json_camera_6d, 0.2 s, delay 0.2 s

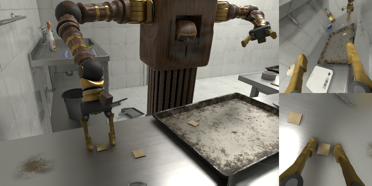R -108 142 557, 17 98 -11, -94 12 -32, 46. L 518 -234 862, -51 49 -71, -75 15 65, 100. Camera 1279, 1 -92 -39
{"right": {"position": [-0.108, 0.142, 0.557], "rotation": [0.300, -0.158, -0.941, -0.939, 0.124, -0.321], "gripper": 0.046}, "left": {"position": [0.518, -0.234, 0.862], "rotation": [-0.420, -0.860, -0.291, -0.749, 0.148, 0.646], "gripper": 0.100}}

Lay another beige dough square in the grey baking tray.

{"right": {"position": [-0.108, 0.141, 0.557], "rotation": [0.304, -0.156, -0.940, -0.938, 0.120, -0.324], "gripper": 0.049}, "left": {"position": [0.517, -0.234, 0.860], "rotation": [-0.419, -0.860, -0.290, -0.748, 0.146, 0.647], "gripper": 0.100}}
